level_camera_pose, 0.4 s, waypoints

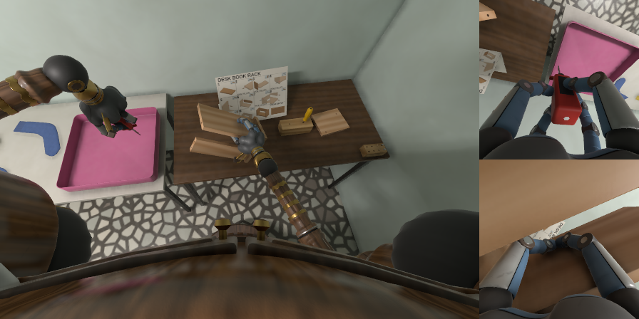R 1 807 567, -41 16 90, 11 -97 23, 14, tips 0 -19 176, 15 -12 174, 2 15 176, -13 9 173. L -435 618 448, -10 97 23, -35 18 -92, 31, tips 0 26 176, 15 -12 172, -21 -25 176, -34 13 179. Base. Camera 1077, 0 91 42, 100 0 0
R500702392459516590511403523014t500500500i500500500m500500500r500500500 L391655362490597523465518408031t500500500i500500500m500500500r500500500 B500500500

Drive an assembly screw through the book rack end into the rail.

R504709393458506590550419529000t498529479i466533470m510461466r529471474 L391654362490597523465518408016t503470480i473509481m513542471r555494459
